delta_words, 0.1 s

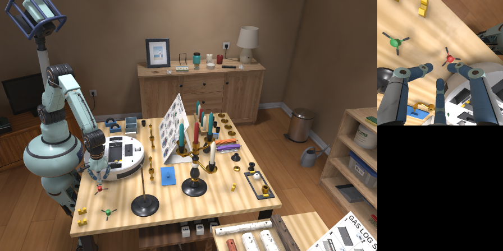R -426 968 1021, -7 100 3, -28 -5 96, 34, tips 0 -25 146, 21 13 146, -22 13 147. Base. Camera 1080, 1 53 85, 100 -2 0

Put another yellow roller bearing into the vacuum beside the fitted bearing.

R left 12 down 2 near 50 tipnear 1 ccw 2 tipleft 1 open 1t500499500i500500500m500500500 B500500500
